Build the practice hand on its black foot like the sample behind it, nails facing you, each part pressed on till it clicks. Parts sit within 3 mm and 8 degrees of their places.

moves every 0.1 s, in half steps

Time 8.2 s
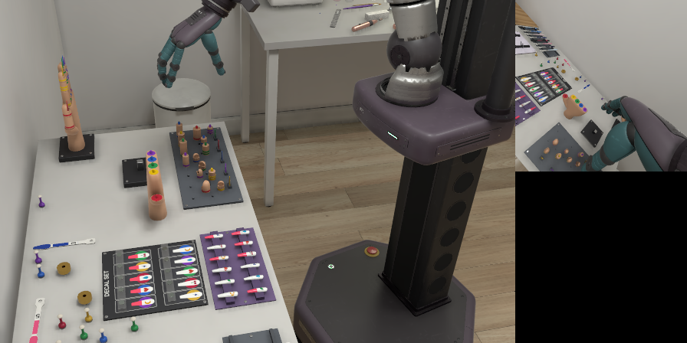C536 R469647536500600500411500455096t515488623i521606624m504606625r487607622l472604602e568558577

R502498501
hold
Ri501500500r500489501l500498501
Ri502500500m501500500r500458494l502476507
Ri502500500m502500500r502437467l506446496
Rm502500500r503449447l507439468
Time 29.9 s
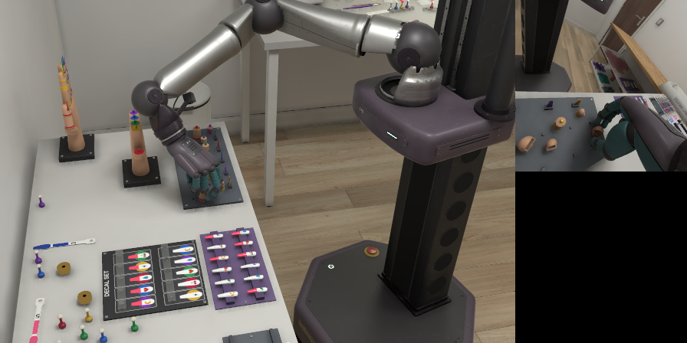C536 R472711522500600500587500451020t515529624i524565625m506565625r490540566l478539559e505634592

Ri500495500m500495500
Rt500504500i500495500m500495500
Rt500504500i500495500m500495500
Rt500504500i500495500m500495500
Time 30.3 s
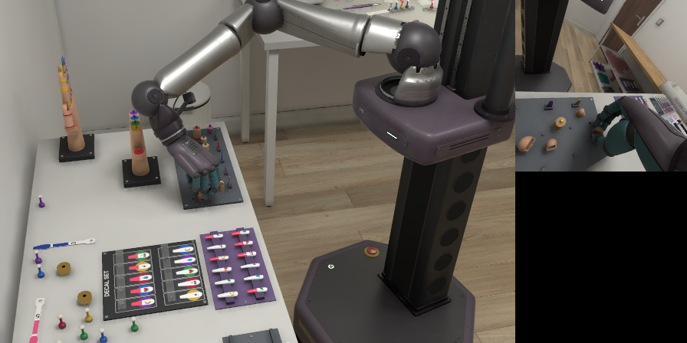C536 R472711522500600500587500451011t515533625i524559626m506560626r490540566l478539559e505634592

Rt500499500i500495500m500500499
Rt500503499i499499499m500498499
Rt501508497i499498498m500496498r500500499l501500499
Rt501513496i499497498m500495498r500500497l501500497
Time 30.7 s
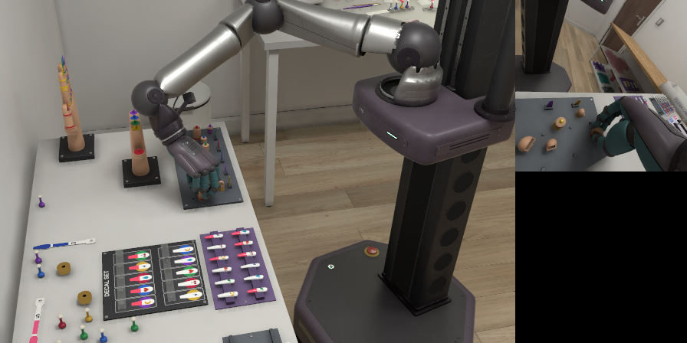C536 R472711522500600500587500451009t515534624i524558625m506559625r490540566l479539559e505634592

Rt501510497
Rt500508498r500500497
Rt500508498r500500497l501500498
Rt500506499l501501498
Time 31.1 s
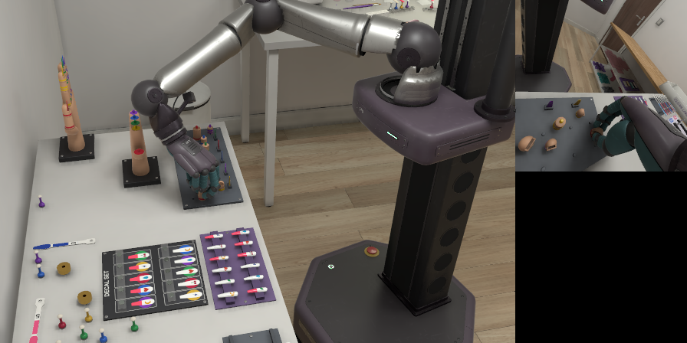C536 R472711522500600500587500450007t515535624i524557625m507559625r490540562l479539556e505634592

Rr500500497l500500498
Rt500506498r500501498l500501499
Ri499498500m500497499
R503500500l500501500
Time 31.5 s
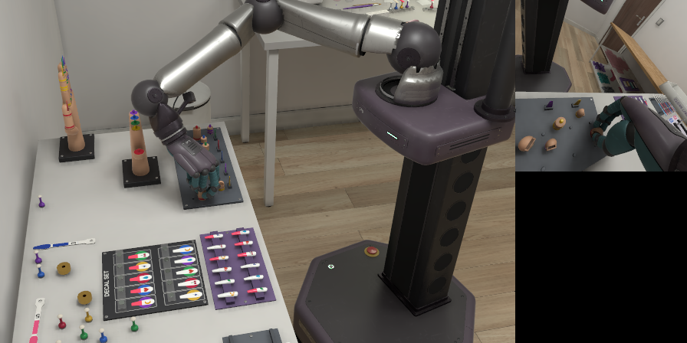C536 R472711522500600500587500450008t515535624i524557625m507559625r491541560l479540554e505634592

R503494500
R503488500
R503482500i500496499m499496499
R502476504500504500500t500507498i500496498m499496498r499501499
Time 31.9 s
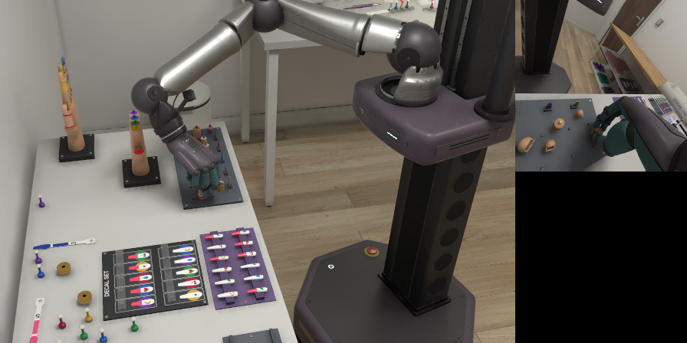C536 R472709522500600500587500450007t515536624i524557625m506558625r490541559l479540554e505633592

R499472512500510500500t500508498i499495498m499495498l500500499
R497472528500522500500t501510497m500495498r500501498l500501498
R495476544500536500500e532490561
R496482559500550500500e543486576
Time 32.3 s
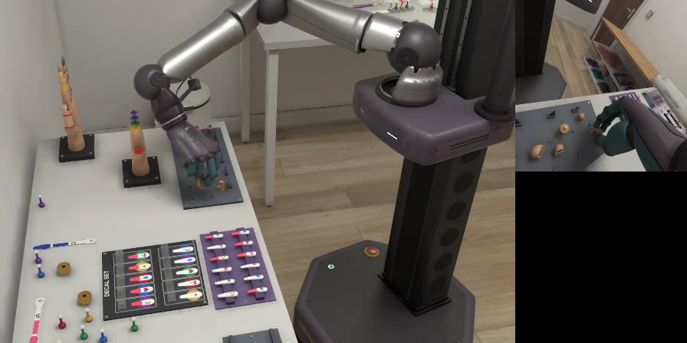C536 R471704527500600500578500438006t515536624i523557625m506558625r490542558l478541552e508631598

R493484570499562502500r499501498l500500499e553482586
R493486577499568502500e564480592
R492488581498570499500e569480588
R492488581498570499500e572476581
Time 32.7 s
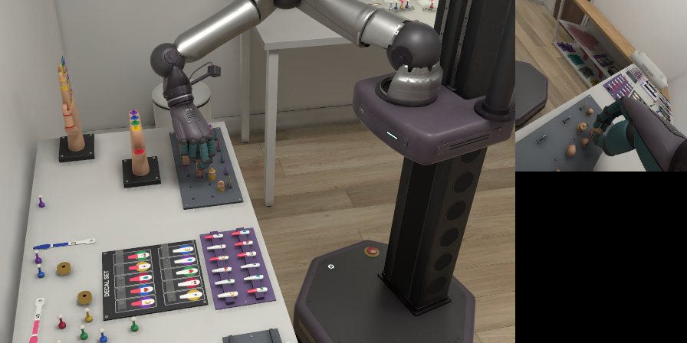C536 R469702540500600500548500412006t515536624i523557625m506558625r489543556l478541551e518627613

R492488581500570500500e574472572
R492488581500570500500
R492488581500570500500
R492488581500570500500
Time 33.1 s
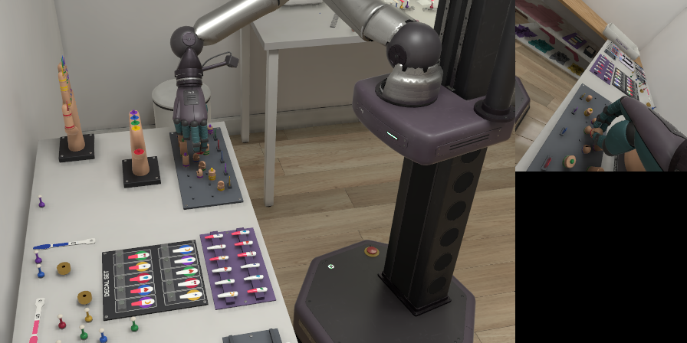C536 R468700555500600500507500400006t515536624i523557625m506558625r489543556l478541551e531622625

R492488581500570500500
R493488580500570500500
R492488581502570501500
R493488580502570501500
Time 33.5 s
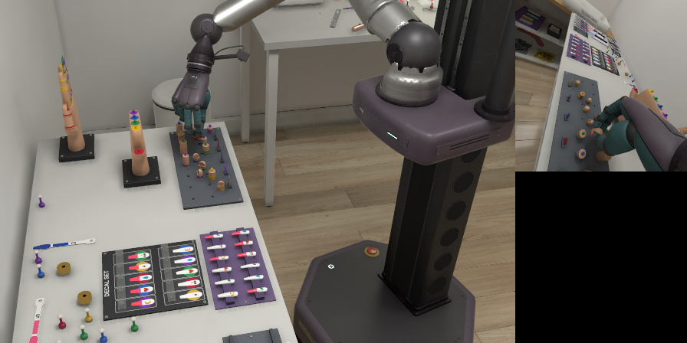C536 R466699569500600500465500406006t515536624i523557625m506558625r489543556l478541551e544614631

R493490580502568501500t500510497e559448511
R494490572499564502500
R495494564499554502500
R497500548500542500500
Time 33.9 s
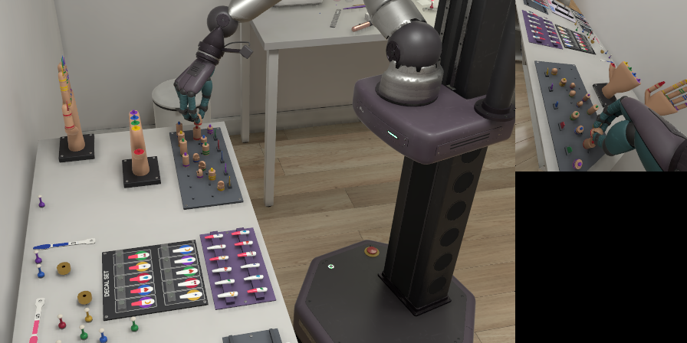C536 R465697581500600499434500425006t515536624i523557625m506558625r489543556l478541551e553606632

R499508532500530500500
R499510519502518501500
hold
hold
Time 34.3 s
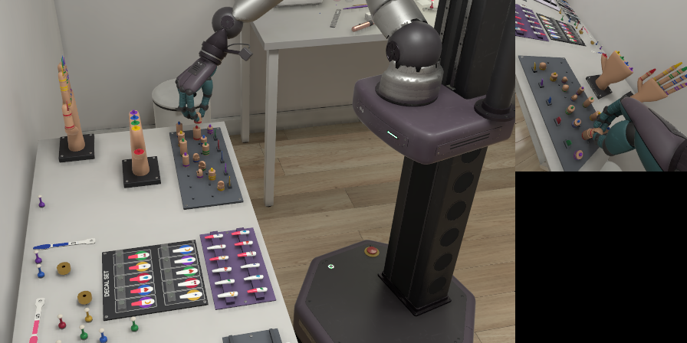C536 R464699585500600500426500433006t515536624i523557625m506558625r489543556l478541551e554602631

R501500498
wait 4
R502500497
hold
hold
hold
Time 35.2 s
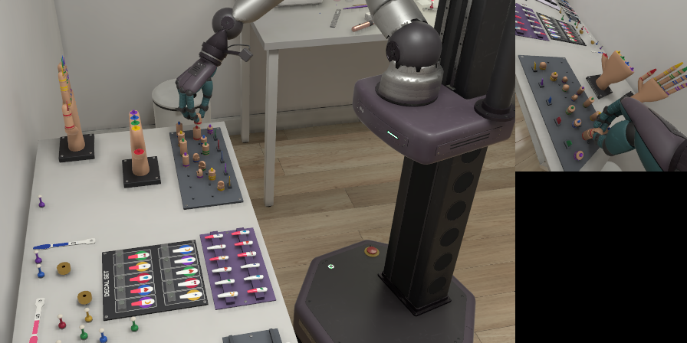C536 R464699584500600500426500433006t515536624i523557625m506558625r489543556l478541551e554602631

Rt499509497m500494497
hold
hold
R500498497505500496500
